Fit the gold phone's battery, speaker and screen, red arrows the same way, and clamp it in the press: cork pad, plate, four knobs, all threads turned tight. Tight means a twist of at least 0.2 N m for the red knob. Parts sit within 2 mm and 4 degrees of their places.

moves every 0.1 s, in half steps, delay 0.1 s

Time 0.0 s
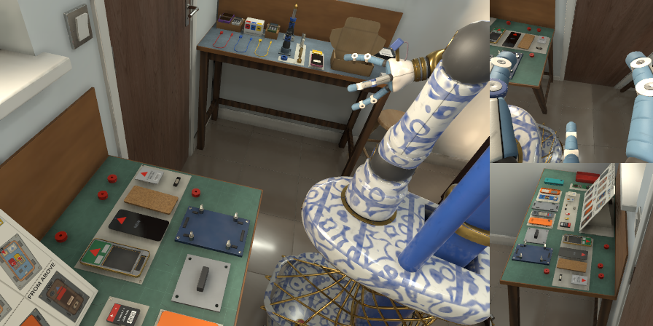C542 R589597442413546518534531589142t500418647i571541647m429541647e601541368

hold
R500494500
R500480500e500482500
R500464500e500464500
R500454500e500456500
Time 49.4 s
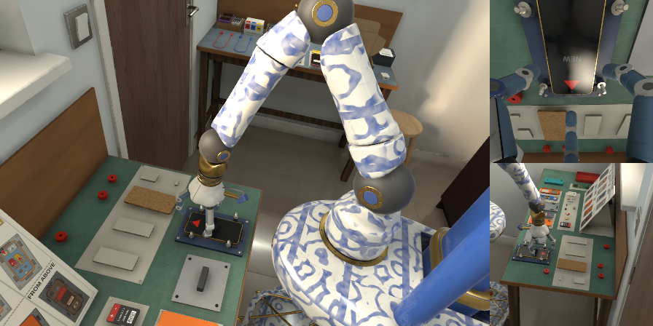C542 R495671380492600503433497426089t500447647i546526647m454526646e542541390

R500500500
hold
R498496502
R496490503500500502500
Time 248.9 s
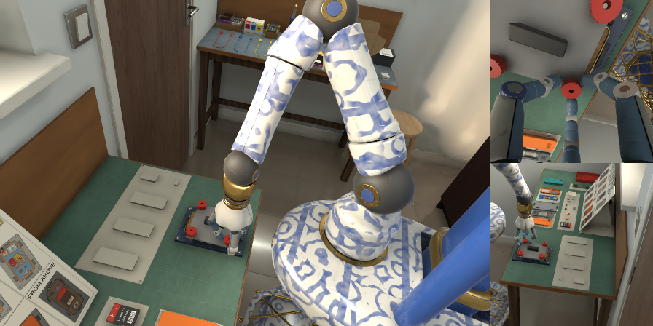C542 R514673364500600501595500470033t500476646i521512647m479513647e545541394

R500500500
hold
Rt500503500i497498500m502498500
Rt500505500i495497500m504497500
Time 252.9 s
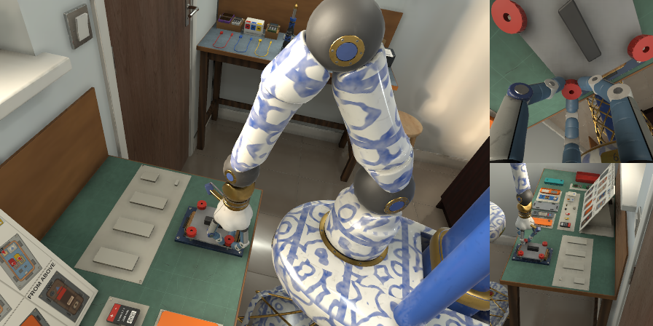C542 R514673363500600500600500506020t500483646i515509647m485510646e537534347

hold
R500500500500502500500
hold
Rt500508496i486494493m511493495
R500500500500496500500t500503499i495498498m504498498
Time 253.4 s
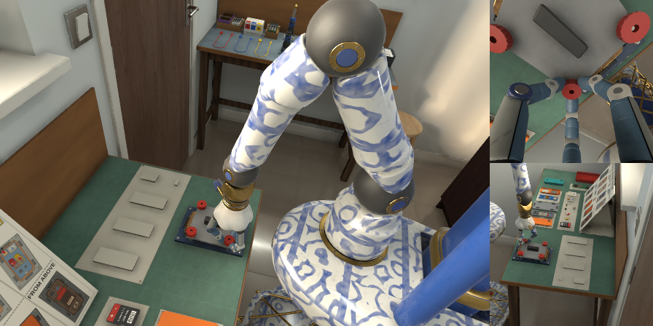C542 R514673363500600500600500496020t500483646i515509647m485510646e537534346

R500500500500494500500t500499500i501500500m499500500
R500500500500486500500t500499500i501501500m499501500
R500500498500472500500t500498500i501501500m499501500
R500500498500440500500t500498500i502501500m498501500
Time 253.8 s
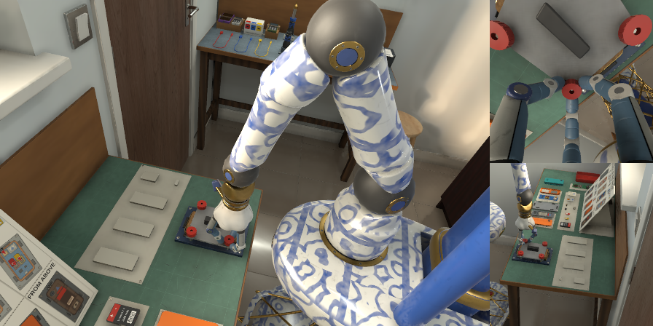C542 R514673363500600501600500505024t500481647i517511647m483511647e537534347

R500500500500410500500t500495500i506502500m496502500
R500500500500398500500i505502499
R500500500500396500500i503501499m497501500
R500500500500394498500
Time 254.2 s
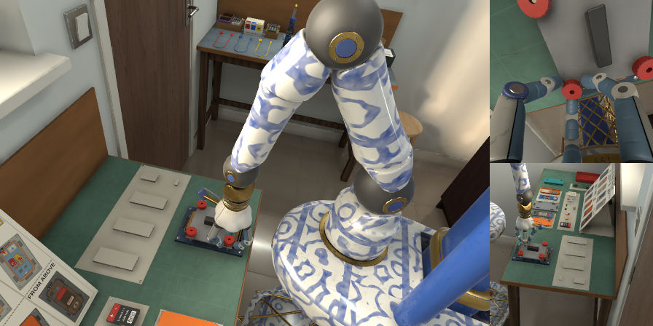C542 R514673363500600501582500558032t500477647i521512647m480513647e537534351

R500500500500394498500t500499500
R500500500500396500500
R500498500500396500500
R500500500500396500500
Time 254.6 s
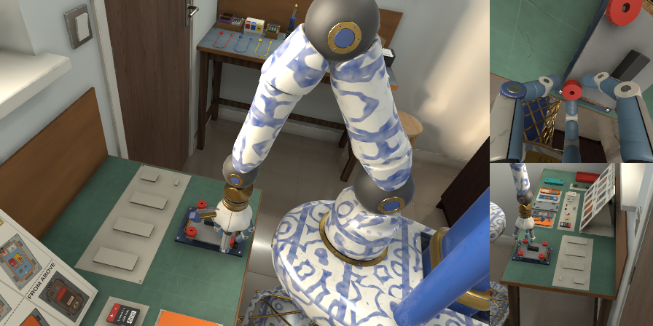C542 R514673363500600501506499600034t500475647i522513647m479513647e538533357

R500500500500396500500
R500500500500396498500
R500500500500396498500
R500500500500396500500e504502534
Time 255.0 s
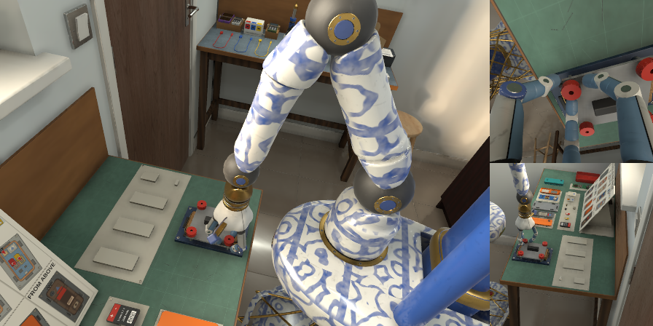C542 R514673363500600501432500574034t500475647i522513647m479513647e539533362

R502498500500394500500
R502498500500394500500
R500500500500396500500
R500500500500396500500
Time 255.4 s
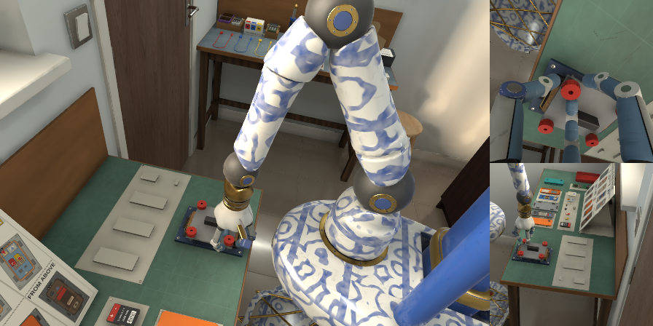C542 R514673363500600501400500502034t500475647i522513647m479513647e540534369

R500500500500396500500
R500500500500396500500
R500500500500396500500
R502500502500394500500
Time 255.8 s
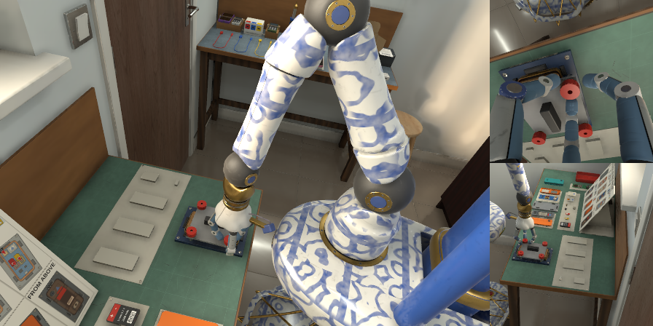C542 R514673363500600501428500430034t500475647i522513647m479513647e541535376

R500500500500394500500
R500500500500396500500
R500500500500396500500
R502498500500396500500
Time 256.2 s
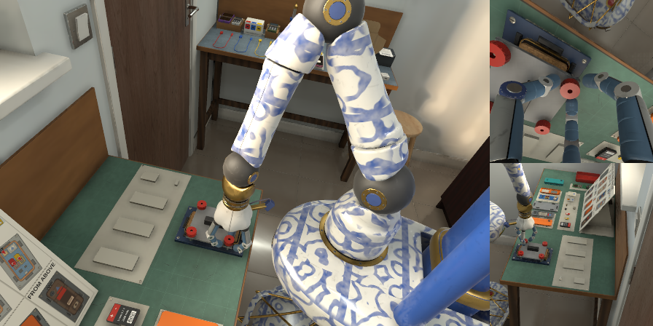C542 R514673363500600501500501400034t500475647i522513647m479513647e542537384

R500498500500396502500
R500500502500394502500
R502500500500394500500
R500500500500394500500
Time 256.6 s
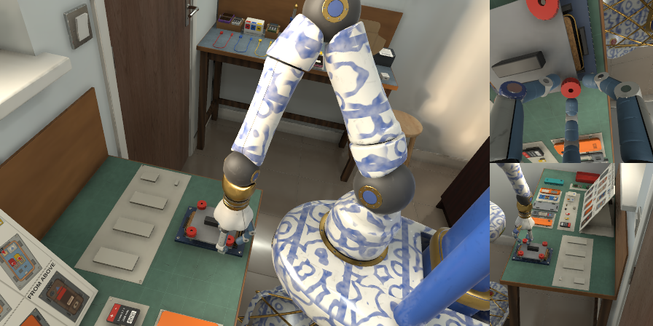C542 R514673364500600501572500430034t500475647i522513647m479513647e544540391

R500500500500402500500
R500500502500440500500
hold
R500500500500498500500
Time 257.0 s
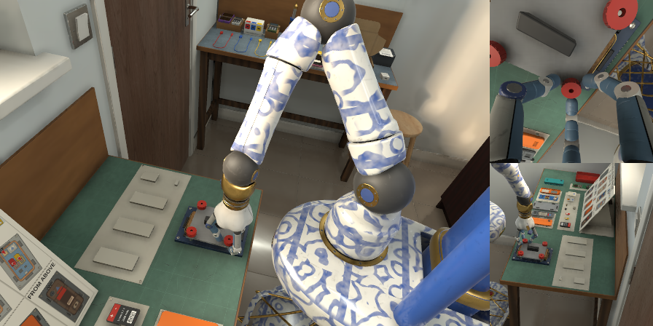C542 R514673364500600501598500479034t500475647i522513647m479513647e544542395

hold
Rt500503500i498499500m502498500
Rt500505500i496498500m504497500
Rt500505500m504497500
R502498500500504502500t500505500i496498500m504497500
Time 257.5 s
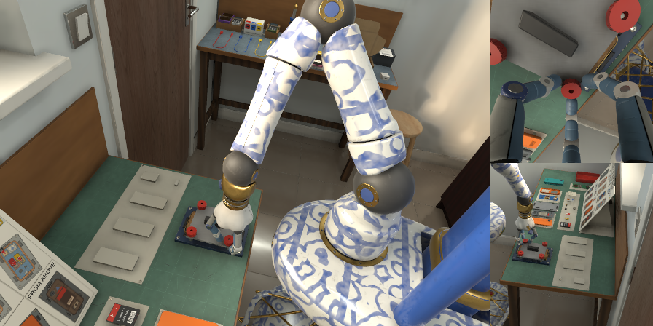C542 R514673364500600501598500480028t500478647i520511647m481511647e544542395

R502498500500510502500t500505500i496497500m505497500
R500498500500522500500t500501500i496497500
R500500500500536498500t500502499i499500499m501499499
R500500500500564500500t500506497i493497496m506496496e496494487
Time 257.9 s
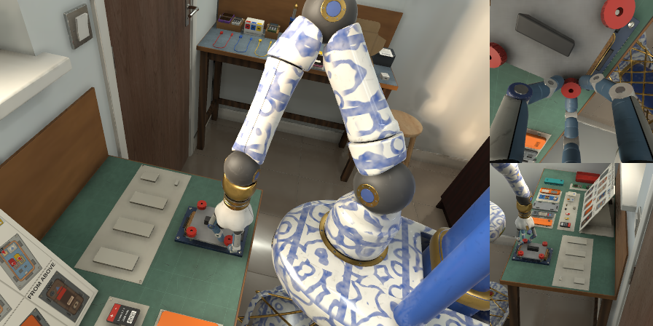C542 R514673364500600501596501472023t500480648i518510647m484510647e545541394

R500500500500590500500t500512495i488494494m511493494
R502500500500602500500t500514494i484491492m515490492
R502500500500606500500
R502500498498606498500i486492493
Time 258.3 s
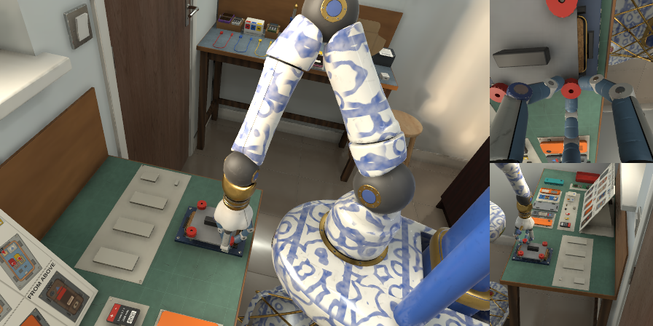C542 R514673364500600501562501422020t500481647i516509646m485509646e543539389

R500500498498604498500i487492493m515492492
R500500500500604500500
R502500498500604500500
R502500498500604498500
